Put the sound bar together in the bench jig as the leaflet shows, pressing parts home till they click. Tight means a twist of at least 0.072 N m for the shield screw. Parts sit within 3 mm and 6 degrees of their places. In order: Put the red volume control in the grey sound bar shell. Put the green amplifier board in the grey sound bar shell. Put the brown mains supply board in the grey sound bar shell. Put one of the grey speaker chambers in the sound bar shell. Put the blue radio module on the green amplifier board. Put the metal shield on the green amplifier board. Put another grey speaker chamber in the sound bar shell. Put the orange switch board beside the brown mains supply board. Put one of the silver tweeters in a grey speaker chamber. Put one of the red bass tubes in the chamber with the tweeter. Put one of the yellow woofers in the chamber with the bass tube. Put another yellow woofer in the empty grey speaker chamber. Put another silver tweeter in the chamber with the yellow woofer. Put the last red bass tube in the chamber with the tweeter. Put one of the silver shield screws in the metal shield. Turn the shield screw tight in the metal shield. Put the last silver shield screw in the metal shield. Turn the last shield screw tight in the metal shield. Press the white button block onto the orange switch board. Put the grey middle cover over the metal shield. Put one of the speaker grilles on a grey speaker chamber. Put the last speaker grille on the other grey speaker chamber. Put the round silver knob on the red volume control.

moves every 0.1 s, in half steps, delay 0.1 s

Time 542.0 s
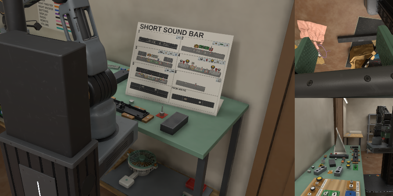C528 R377607534499600500590501457094e442531486

hold
R507496501500504500500
R516492505500510500500
R538486512500522500500
R559482519500534500500
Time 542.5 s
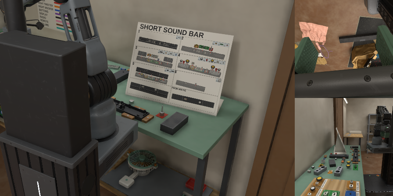C528 R379606535499600500588501453094e443531486

R579478527500546500500
R593476533499556498500
R601478535499562498500
R606482535500562500500
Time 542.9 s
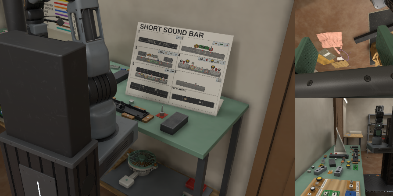C528 R397602541499600500565500424094e452529482

R608488535502562499500
R606490535501564497500
R599494535501560497500
R587500529499552498500
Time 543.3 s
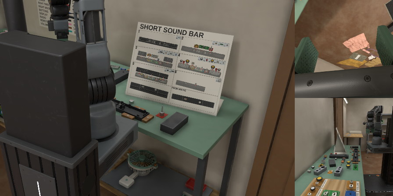C528 R419599549499600500524500403094e458528477

R566504522499538498500
R541504515502524499500
R520504508502512499500
R511502503500506500500
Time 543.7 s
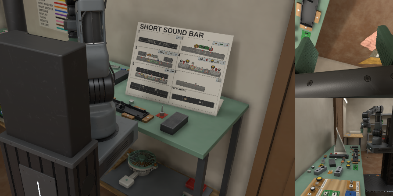C528 R431600553499600500500500400094e460528476

hold
hold
hold
R511498499
R523498497500500500460
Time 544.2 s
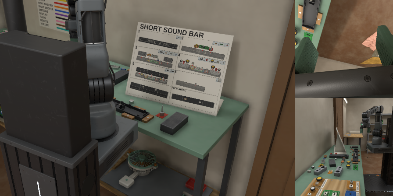C528 R433600553499600500497500400094e460528476

R544498493500502500460
R563502492499504498460
R582508489
R595516487500504500460
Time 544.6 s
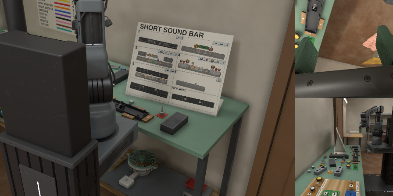C528 R441600552500600500496500400091e461528473

R601522486502504499460
R601528486500504500460
R597534488499504498460
R596540489499504498462
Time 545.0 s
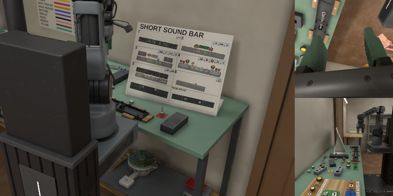C528 R462604550499600500493500400056e461528469

R595546487
R593550488500502500500
R591556489500504500500
R587560489
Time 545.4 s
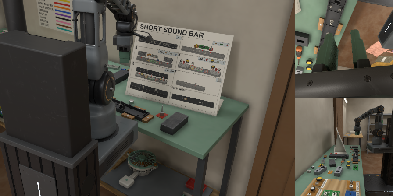C528 R480612548499600500491500400024e461528474

R582562489501502497500
R580568490501502497500
R576574490499502498500
R570578491499502498500
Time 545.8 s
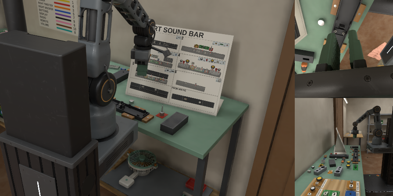C528 R498625545499600500489500401018e467529484

R562584493
R554588495502502499500
R541582497
R529570496500502500500
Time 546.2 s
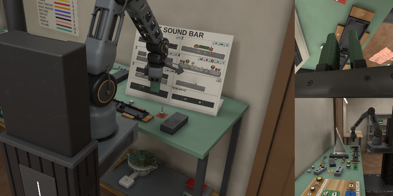C528 R514645543500600500487500401018e479534496

R517550498
R509532500
R503514501
hold
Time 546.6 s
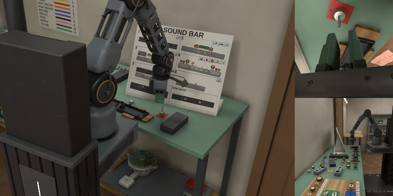C528 R518656543499600500486500401018e486539503

R500500500
hold
R501502502
R505504502
R508508503
